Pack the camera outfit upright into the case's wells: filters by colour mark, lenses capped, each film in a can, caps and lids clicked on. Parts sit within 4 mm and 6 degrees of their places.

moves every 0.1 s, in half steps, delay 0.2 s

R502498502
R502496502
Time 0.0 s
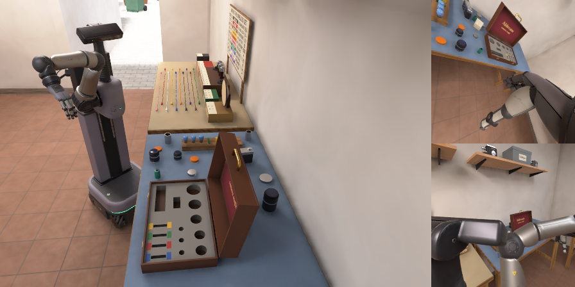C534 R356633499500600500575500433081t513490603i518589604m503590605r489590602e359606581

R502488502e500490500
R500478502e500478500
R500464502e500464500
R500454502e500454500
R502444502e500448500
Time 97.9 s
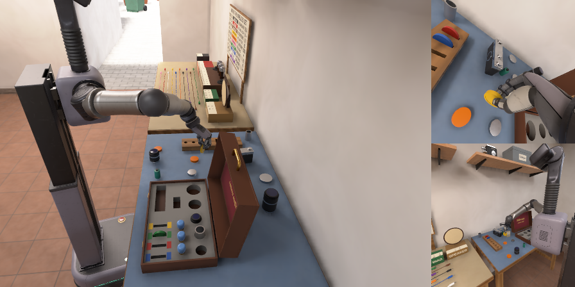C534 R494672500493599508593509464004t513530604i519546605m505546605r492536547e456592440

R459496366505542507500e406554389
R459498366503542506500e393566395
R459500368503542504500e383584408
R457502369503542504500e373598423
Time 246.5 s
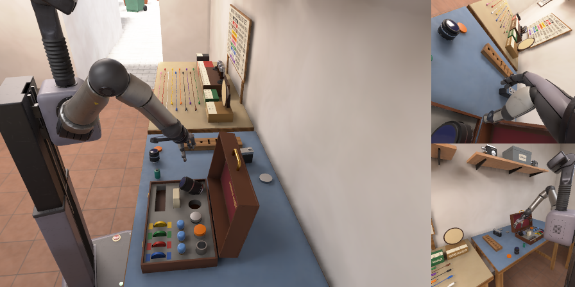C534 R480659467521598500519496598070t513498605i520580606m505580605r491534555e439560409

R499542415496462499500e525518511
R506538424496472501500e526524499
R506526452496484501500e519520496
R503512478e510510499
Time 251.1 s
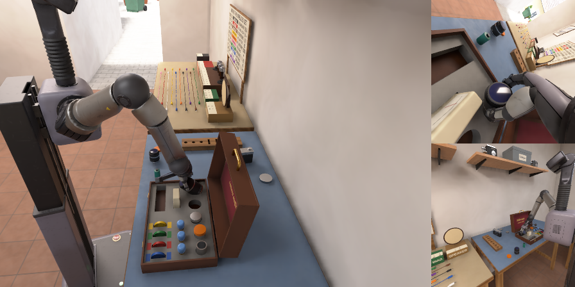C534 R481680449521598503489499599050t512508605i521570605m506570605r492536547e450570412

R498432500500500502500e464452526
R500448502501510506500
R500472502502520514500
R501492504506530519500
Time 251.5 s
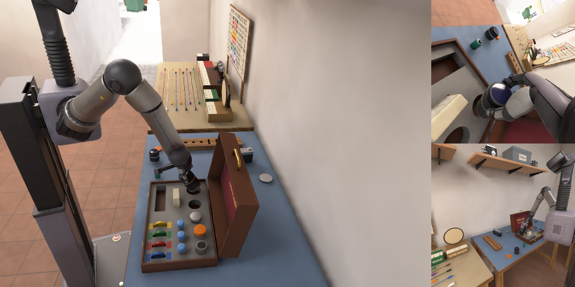C534 R481670449521598503490499599049t513508605i521570605m506569605r492536547e445562416

R503498504507534523500
R503498504509536521500
R502498502509538521500
R502498502511538522500
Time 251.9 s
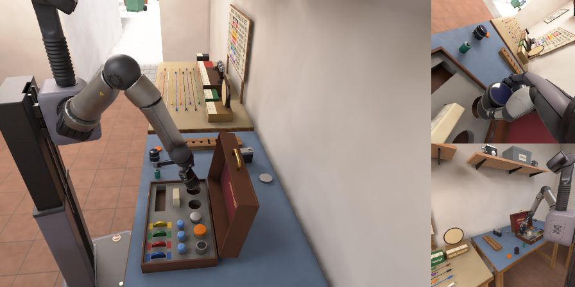C534 R481669449509599504507496600049t513508605i521570605m506569605r492536547e444560419

R502498500513536522500
R502498500514536520500
R502498500514536520500e503510480
R504498499515536520500
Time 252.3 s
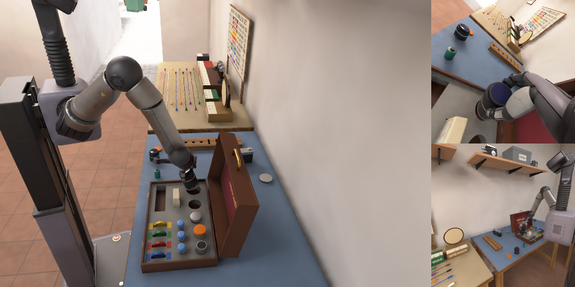C534 R481669449498599510530491595049t513508605i521570605m505569605r492536547e445561419

R504498499515536520500
R506498497517536520500
R506498497517534520500
R507496495519534521500
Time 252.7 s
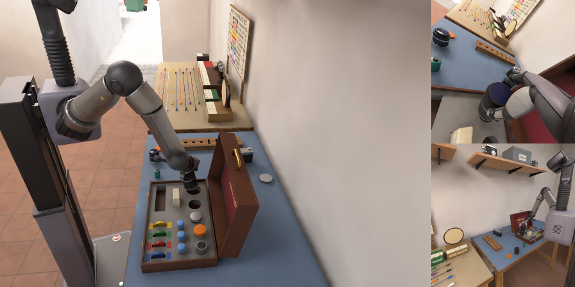C534 R482669449488597520551488585049t512508605i521570605m505569605r492536547e446563415

R507496495520534519500
R509496495520534519500
R508498497522532519500t503521497i498489499
R508498497524532519500
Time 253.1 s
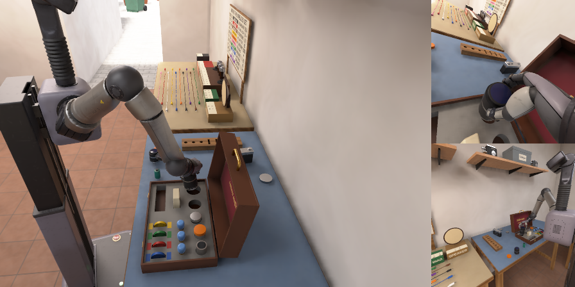C534 R483669449482592534569487571049t512508604i521570605m505570605r492536547e447565413

R506498497524532517500e499524464
R506498497524532515500
R506498497524532515500
R506500499522528513500
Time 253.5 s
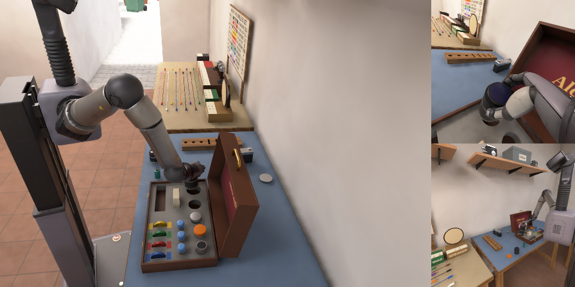C534 R485669448480584550583487554049t513508605i520570605m505569605r492536547e447568408

R504500501519524511500
R504498503513514506500
hold
hold
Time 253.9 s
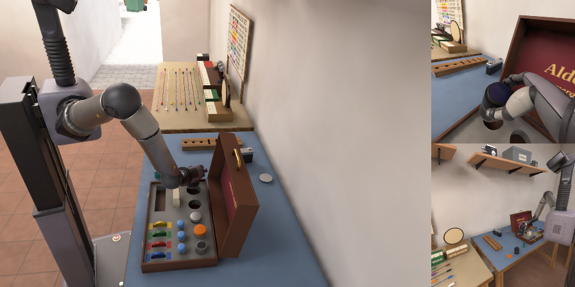C534 R487669449483575564592488538049t513508605i520570605m505569605r492536547e447572402

hold
hold
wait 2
R498496502496496497500
R500496502492490497500
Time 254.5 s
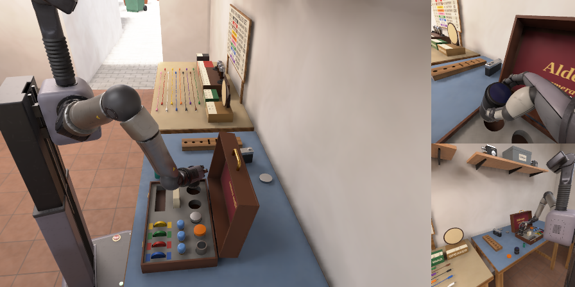C534 R487669449484574565592488537049t513508605i520570605m505569605r492536547e447573401

R500496502487484494500
R500496502483480492500
R499494504479478487500t501521497m500490498
R497494504478478485500
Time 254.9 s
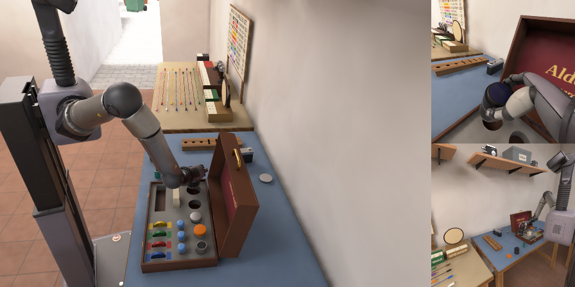C534 R487669449482578560589488543049t513508605i520570605m505569605r492536547e447572403

R497492504480480485500
R496494503483484488500
R497494504491490493500
hold
